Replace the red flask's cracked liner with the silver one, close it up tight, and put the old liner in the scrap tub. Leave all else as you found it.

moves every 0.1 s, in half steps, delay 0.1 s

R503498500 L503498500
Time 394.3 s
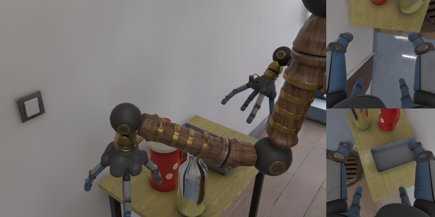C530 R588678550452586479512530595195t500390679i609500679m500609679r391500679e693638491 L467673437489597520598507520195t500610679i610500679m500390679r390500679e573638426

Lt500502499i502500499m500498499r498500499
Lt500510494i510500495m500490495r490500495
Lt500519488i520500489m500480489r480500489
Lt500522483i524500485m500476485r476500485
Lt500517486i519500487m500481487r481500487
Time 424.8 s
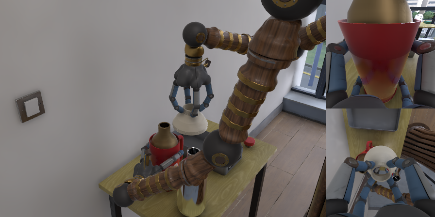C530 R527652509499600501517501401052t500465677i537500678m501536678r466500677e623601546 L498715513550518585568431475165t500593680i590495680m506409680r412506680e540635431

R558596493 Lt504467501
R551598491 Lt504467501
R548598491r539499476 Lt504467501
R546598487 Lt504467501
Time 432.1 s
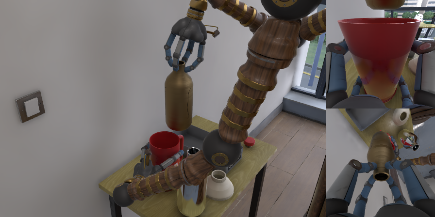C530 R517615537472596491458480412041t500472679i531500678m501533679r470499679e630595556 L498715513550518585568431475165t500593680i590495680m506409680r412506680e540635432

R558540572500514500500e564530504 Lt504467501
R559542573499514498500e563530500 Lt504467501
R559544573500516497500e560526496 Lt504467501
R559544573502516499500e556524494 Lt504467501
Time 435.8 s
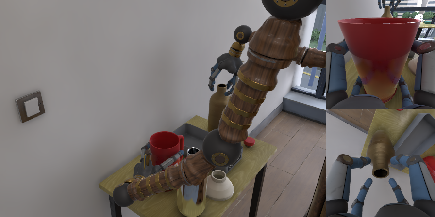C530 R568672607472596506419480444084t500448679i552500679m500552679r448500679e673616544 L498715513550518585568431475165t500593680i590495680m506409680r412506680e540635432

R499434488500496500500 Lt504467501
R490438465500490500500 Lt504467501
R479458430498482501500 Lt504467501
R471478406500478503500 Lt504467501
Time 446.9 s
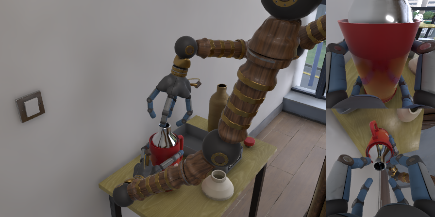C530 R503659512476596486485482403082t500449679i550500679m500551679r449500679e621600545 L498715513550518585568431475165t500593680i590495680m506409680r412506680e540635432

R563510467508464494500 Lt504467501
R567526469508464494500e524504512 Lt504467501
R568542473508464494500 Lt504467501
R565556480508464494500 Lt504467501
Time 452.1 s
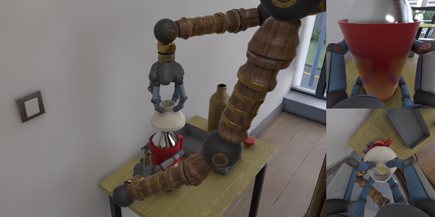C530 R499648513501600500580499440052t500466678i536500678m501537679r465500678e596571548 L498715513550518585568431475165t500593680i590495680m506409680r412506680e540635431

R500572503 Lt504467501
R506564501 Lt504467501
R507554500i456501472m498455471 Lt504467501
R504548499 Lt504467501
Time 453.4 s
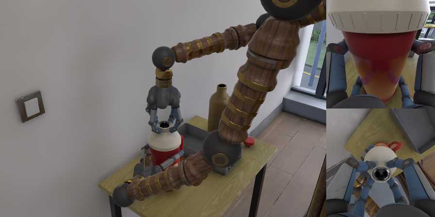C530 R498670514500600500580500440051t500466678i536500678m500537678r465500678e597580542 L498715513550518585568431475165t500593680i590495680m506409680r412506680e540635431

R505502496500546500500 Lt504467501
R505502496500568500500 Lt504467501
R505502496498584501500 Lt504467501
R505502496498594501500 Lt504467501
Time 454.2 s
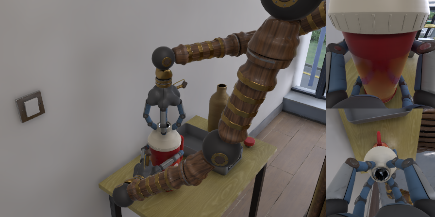C530 R498670514500600500477500403051t500466678i536500678m501537678r465500678e600589536 L498715513550518585568431475165t500593680i590495680m506409680r412506680e540635431

R504500495500598500500 Lt504467501
R502500496500598500500 Lt504467501
R502500496498598501500e503518480 Lt504467501
R503500498498600501500 Lt504467501
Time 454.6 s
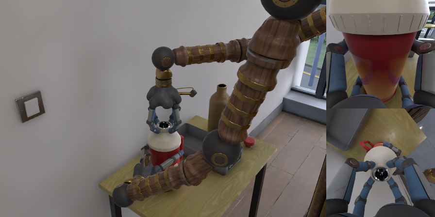C530 R498670514500600500417500445051t500466678i536500678m501537678r465500678e601594532 L498715513550518585568431475165t500593680i590495680m506409680r412506680e540635432

R503500498500600500500 Lt504467501
R502500496501600502500 Lt504467501
R502500496501600502500e500516480 Lt504467501
R502498499500602500500 Lt504467501
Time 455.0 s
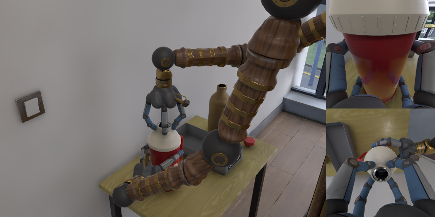C530 R498670514500600500402500518051t500466678i536500678m500537678r465500678e602599527 L498715513550518585568431475165t500593680i590495680m506409680r412506680e540635432

R502498499498604501500 Lt504467501
R503498498501604502500 Lt504467501
R503498498501602502500 Lt504467501
R502498499500600500500e499510478 Lt504467501
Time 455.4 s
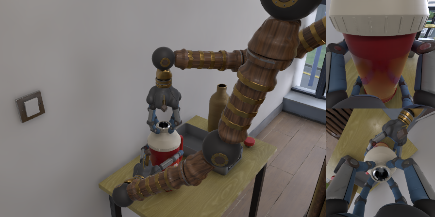C530 R498670513500600500444500583051t500466678i536500678m500537678r465500678e602603521 L498715513550518585568431475165t500593680i590495680m506409680r412506680e540635431

R503498500500594500500 Lt504467501
R503498500501582502500t500522489i467501483m499467483r533499483 Lt504467501
R503498500501564502500t500507497i490500496m500489496r510500496 Lt504467501
R504498499500544500500t500499500i501500500m500501500r499500500 Lt504467501
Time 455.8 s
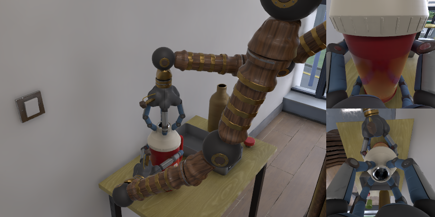C530 R498670513500600500508500600052t500465678i536500678m500537678r465500679e603606517 L498715513550518585568431475165t500593680i590495680m506409680r412506680e540635431

R504498499500522500500t500499500m500501500 Lt504467501
R503498500500498500500t500499500i501501500m499501500r499500500 Lt504467501
R503498500502466499500t500499500i501501500m499502500r498500500 Lt504467501
R502498499501438502500t500494500i505501500m499506500r493500500e495484519 Lt504467501
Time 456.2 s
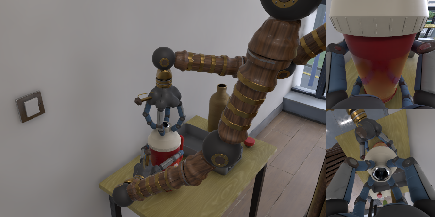C530 R498670514500600500517500599057t500463679i539500679m501540679r462500679e602606517 L498715513550518585568431475165t500593680i590495680m506409680r412506680e540635431

R503500498500416500500t500490499i509500499m500509499r489500499 Lt504467501
R506500501500402500500i507500500m500506500 Lt504467501
R503498500500398500500t500496500i503500500m500502500r496500500 Lt504467501
R502496499500400500500e492478529 Lt504467501
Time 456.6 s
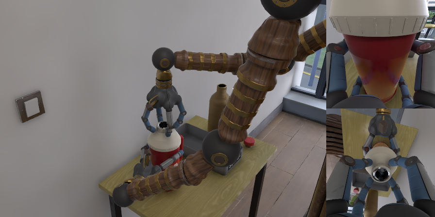C530 R498670514500600500451500587074t500453678i547500679m500547679r452500678e603603522 L498715513550518585568431475165t500593680i590495680m506409680r412506680e540635432

R503498498500400500500 Lt504467501
R503498500500398500500r501500500 Lt504467501
R502498499499398498500 Lt504467501
R503496500499400498500 Lt504467501
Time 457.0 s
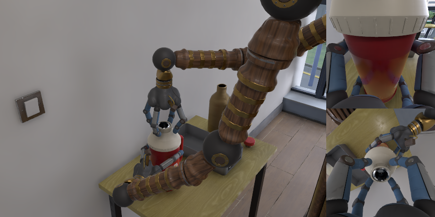C530 R498670513500600501404500527074t500453679i547500679m500547679r453500679e602599528 L498715513550518585568431475165t500593680i590495680m506409680r412506680e540635431

R504498499499400498500e493474523 Lt504467501
R503498500500402500500 Lt504467501
R503498500500404500500 Lt504467501
R502498499500404500500 Lt504467501
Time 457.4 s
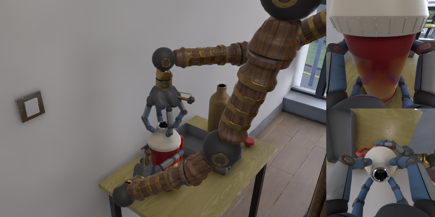C530 R498670514500600501412500452074t500453679i547500679m500546679r453500679e601594532 L498715513550518585568431475165t500593680i590495680m506409680r412506680e540635431

R503498498500404500500e489472519 Lt504467501
R503496500500404500500 Lt504467501
R503496500499404498500e489468519 Lt504467501
R503498498499404498500e487466520 Lt504467501
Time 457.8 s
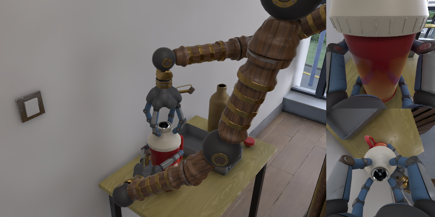C530 R498670514500600501469501405074t500453679i547500679m500546679r453500679e599588537 L498715513550518585568431475165t500593680i590495680m506409680r412506680e540635431

R503498500500404500500 Lt504467501
R503498500498404501500 Lt504467501
R503498498498404501500t500501500r501500500e489474511 Lt504467501
R503498498500414500500t500506500i494500500m500494500r507500500 Lt504467501
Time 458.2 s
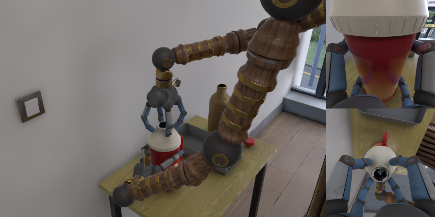C530 R498670514500600500543500410074t500453679i547500679m500546679r453500679e598582541 L498715513550518585568431475165t500593680i590495680m506409680r412506680e540635431

R503496500500430500500t500512500i489500500m500489500r512500500 Lt504467501
R503498500500456500500t500512500i488500500m500488500r512500500 Lt504467501
R503498500500484500500t500512500i488500500m500488500r512500500 Lt504467501
Rt500507497i490499496m500490496r510500496 Lt504467501
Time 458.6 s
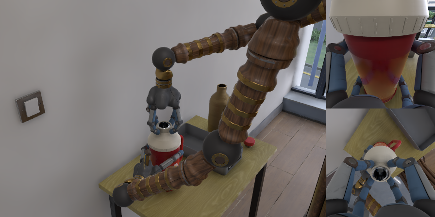C530 R498670514500600500578500437055t500463680i538501679m500538679r463500680e597580542 L498715513550518585568431475165t500593680i590495680m506409680r412506680e540635431

Rt500519489i473498485m500473485r527500485 Lt504467501
Rt500530481i458498472m500458472r542500472 Lt504467501
R503498498500512500500t500531482i458499473m500458473r543501472 Lt504467501
R503496498500530500500m500459474r542501473 Lt504467501
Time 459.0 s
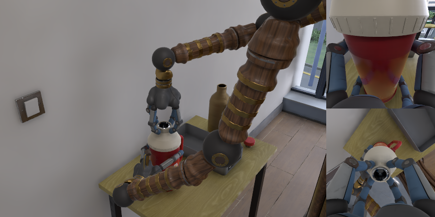C530 R498670514500600500577500436052t500464678i536500678m500535678r465500678e597580542 L498715513550518585568431475165t500593680i590495680m506409680r412506680e540635431

R503496498500552500500 Lt504467501
R503496498500572500500 Lt504467501
R503496498500588500500 Lt504467501
R504496499500596500500 Lt504467501
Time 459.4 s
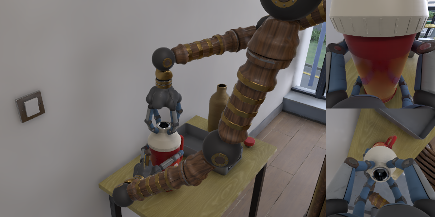C530 R498670514500600500541500409052t500464678i536500678m500535678r465500678e598584539 L498715513550518585568431475165t500593680i590495680m506409680r412506680e540635431

R503496498500598500500 Lt504467501
R503496498500598500500 Lt504467501
R503496498500598500500 Lt504467501
R503496498500598500500 Lt504467501
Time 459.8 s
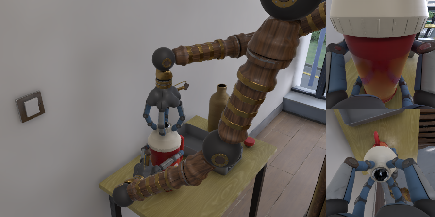C530 R498671514500600500468500405052t500464678i536500678m500535678r465500678e600590536 L498715513550518585568431475165t500593680i590495680m506409680r412506680e540635431

R503496498500598500500 Lt504467501
R503496498500598500500e500516480 Lt504467501
R503496498500598500500 Lt504467501
R503496498500598500500 Lt504467501
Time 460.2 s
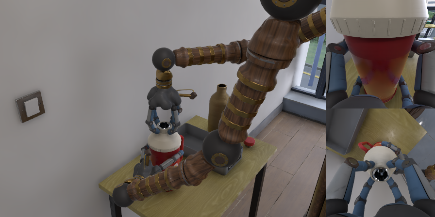C530 R498671514500600500412500452052t500464678i536500678m500536678r465500678e601595531 L498715513550518585568431475165t500593680i590495680m506409680r412506680e540635431

R503496498500600500500 Lt504467501
R503496498500600500500e498512481 Lt504467501
R503496498500602500500 Lt504467501
R502496499500602500500 Lt504467501
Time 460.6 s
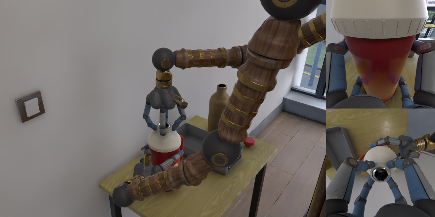C530 R498671514500600500404500527052t500464678i536500678m500536678r465500678e602599527 L498715513550518585568431475165t500593680i590495680m506409680r412506680e540635431

R503496498500602500500 Lt504467501
R503496498500604500500 Lt504467501
R503496498501604502500r542499473e499512478 Lt504467501
R503496498501598502500 Lt504467501
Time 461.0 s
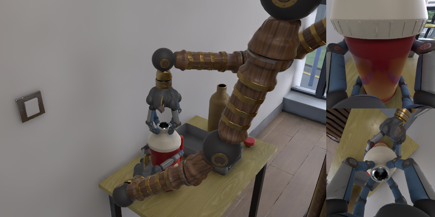C530 R498671514500600500452500588052t500464678i536500678m500536678r465500678e603604521 L498715513550518585568431475165t500593680i590495680m506409680r412506680e540635431

R503496498500592500500 Lt504467501
R502496499498578501500t500517492i475499488m500475488r525499488 Lt504467501
R502496499500558500500t500502499i497500499m500497499r503500499 Lt504467501
R503496498500538500500t500499500i501500500m500501500r499500500 Lt504467501
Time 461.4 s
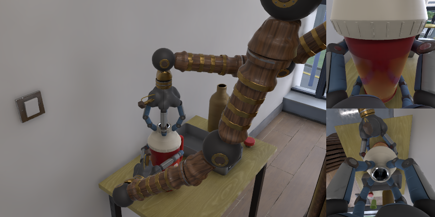C530 R498671514500600500509500600052t500464678i536500678m500536678r464500678e603606517 L498715513550518585568431475165t500593680i590495680m506409680r412506680e540635431

Rt500499500i501500500m500501500r499500500 Lt504467501
R502498499501490502500t500498500i501500500m499501500r499499500 Lt504467501
R503498500500458500500t500498500i501500500m499501500r498499500 Lt504467501
R503498500500430500500t500492500i507500500m500507500r491500500e494484522 Lt504467501
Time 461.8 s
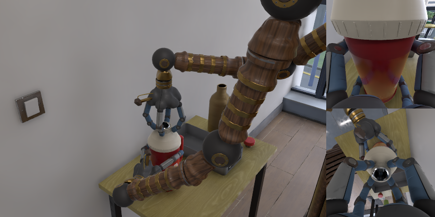C530 R498671513500600500517500599058t500461678i539501679m500539679r462500679e603606517 L498715513550518585568431475165t500593680i590495680m506409680r412506680e540635431

R502498499500410500500i508500500m500508500 Lt504467501
R503498500500402500500i506500500r494500500 Lt504467501
R503498500500400500500m500503500 Lt504467501
R503498500500398500500e494478528 Lt504467501
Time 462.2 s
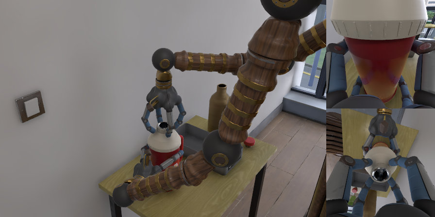C530 R498671514500600501449499586073t500454678i546501679m500547679r454500679e602603522 L498715513550518585568431475165t500593680i590495680m506409680r412506680e540635431

R503498498499398498500 Lt504467501
R503496500499400498500 Lt504467501
R504498499498402501500 Lt504467501
R503498500498404501500e494476525 Lt504467501
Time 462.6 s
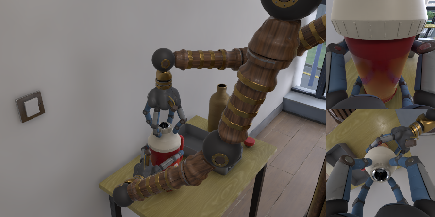C530 R498671513500600500403500525074t500454678i547501679m500547679r454500679e602599528 L498715513550518585568431475165t500593680i590495680m506409680r412506680e540635431

R502498499500404500500 Lt504467501
R503496500500404500500 Lt504467501
R504498499499404498500 Lt504467501
R503498500500404500500 Lt504467501
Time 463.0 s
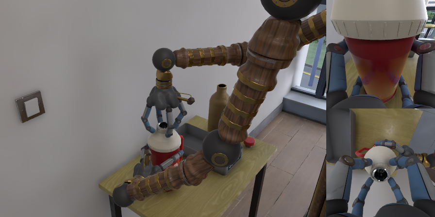C530 R498671514500600500412500452074t500454678i547500679m500547679r454500679e601594532 L498715513550518585568431475165t500593680i590495680m506409680r412506680e540635431

R502498499500404500500e489472519 Lt504467501
R502498499500404500500 Lt504467501
R503498500500404500500e489468521 Lt504467501
R503498498500402500500 Lt504467501
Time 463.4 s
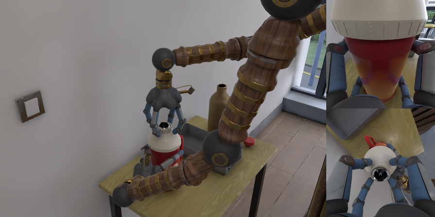C530 R498671514500600500469500405074t500454678i547501679m500547679r454500679e599588537 L498715513550518585568431475165t500593680i590495680m506409680r412506680e540635431

R503496500500402500500e489470516 Lt504467501
R504498499500404500500 Lt504467501
R503496500500406500500t500501500i498499500m500498500r502500500 Lt504467501
R503498498500418500500t500507500i492499500m500492500r508500500 Lt504467501
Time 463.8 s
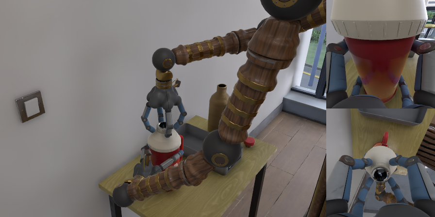C530 R498671514500600501543501410074t500454678i547500679m500547679r454500679e598583540 L498715513550518585568431475165t500593680i590495680m506409680r412506680e540635431

R503498500500434500500t500511500i488500500m500488500r512500500e489480506 Lt504467501
R503498500500462500500t500511500i488500500m500488500r512500500 Lt504467501
R503496500500488500500t500501501i488500500m500488500r511500500 Lt504467501
Rt500509496i485499493m500485493r515500493 Lt504467501
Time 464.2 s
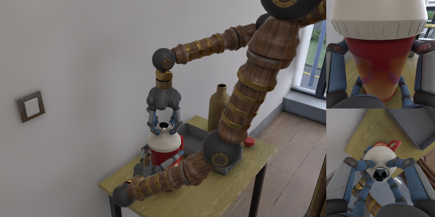C530 R498671514500600501575501434056t500462679i538501680m500538680r462500680e597580542 L498715513550518585568431475165t500593680i590495680m506409680r412506680e540635431

Rt500522488i469499481m501469482r532501481 Lt504467501
R502500499498502501500t500532481i456500470m501458471r545501470 Lt504467501
R502498499498514501500r543501472 Lt504467501
R503496498500532500500t500529484i457500473 Lt504467501
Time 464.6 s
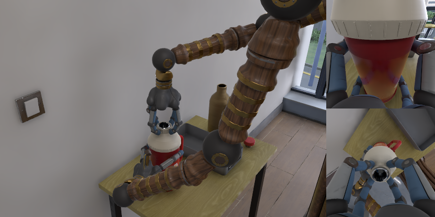C530 R498671514500600500574500433053t500464678i537500678m500536678r464500679e597581541 L498715513550518585568431475165t500593680i590495680m506409680r412506680e540635431

R503496498500554500500t500529484 Lt504467501
R503496498500572500500 Lt504467501
R503496498500584500500 Lt504467501
R503496498500594500500e500514487 Lt504467501
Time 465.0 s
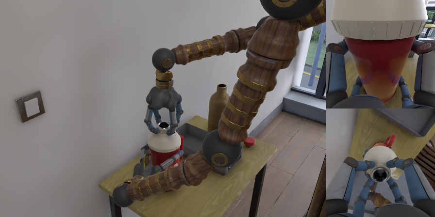C530 R498671514500600500537500407052t500464678i536500678m500536678r464500678e598585539 L498715513550518585568431475165t500593680i590495680m506409680r412506680e540635431

R503496498500598500500 Lt504467501
R503496498500598500500 Lt504467501
R503496498500600500500 Lt504467501
R503496498500600500500e499518483 Lt504467501
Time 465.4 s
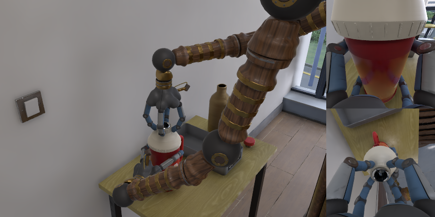C530 R498671514500600500463500407052t500464678i536500678m500536678r464500678e600590536 L498715513550518585568431475165t500593680i590495680m506409680r412506680e540635431

R503496498500598500500 Lt504467501
R503496498500598500500 Lt504467501
R503496498500598500500 Lt504467501
R503496498500598500500e500514480 Lt504467501
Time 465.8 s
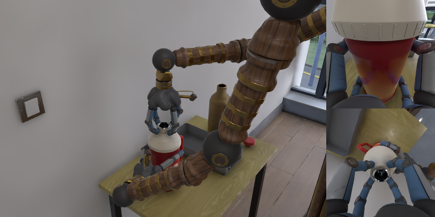C530 R498671514500600500413500450052t500464678i536500678m500536678r464500678e601593533 L498715513550518585568431475165t500593680i590495680m506409680r412506680e540635431

R503496498500600500500 Lt504467501
R503496498500600500500 Lt504467501
R503496498500598500500i457498473m500458473r543500472 Lt504467501
R503496498500598500500e500512480 Lt504467501
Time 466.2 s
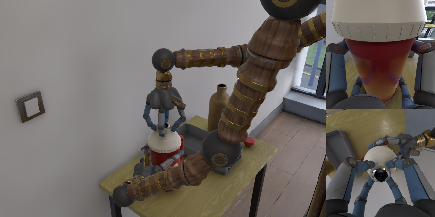C530 R498671514500600500406500534052t500464678i536500678m500536678r464500678e602599527 L498715513550518585568431475165t500593680i590495680m506409680r412506680e540635431

R503496498498598501500 Lt504467501
R503496498498596501500 Lt504467501
R503496498500584500500 Lt504467501
R503496498500566500500 Lt504467501
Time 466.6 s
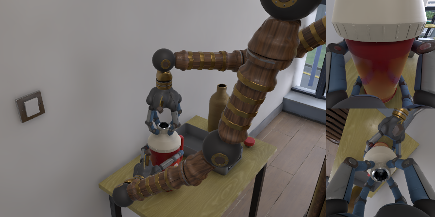C530 R498672514500600500453500588052t500464678i536500678m500536678r464500678e602603522 L498715513550518585568431475165t500593680i590495680m506409680r412506680e540635431

R503496498500548500500 Lt504467501
R503496498500534500500 Lt504467501
R502496499500530500500e496496498 Lt504467501
R502496499500530500500i457500473m497458473r542498473 Lt504467501
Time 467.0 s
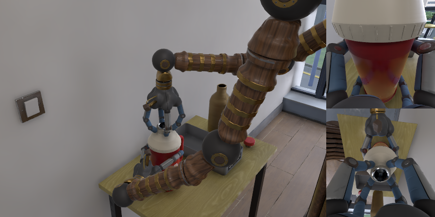C530 R498672514500600500486500599052t500464678i537499678m502536678r465501678e603604520 L498715513551518584567431475165t500593680i590495680m506409680r412506680e539635432

R502496499500530500500 Lt504467501
R502496499500530500500 Lt504467501
R502496499500524500500i457502473m494458473r542495473 Lt504467501
R502496499500516500500 Lt504467501
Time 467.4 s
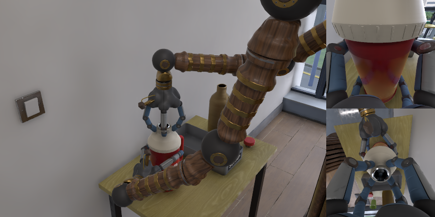C530 R498672514500600500507500600053t500464678i537497678m504536678r465503678e603605519 L498715513551518584567431474165t500593680i590495680m506409680r412506680e539635432

R502496499500512500500i457505473r541493473 Lt504467501
R502496499500512500500 Lt504467501
R502496499500514500500 Lt504467501
R502496499500514500500i457505473m492458473r541492473 Lt504467501
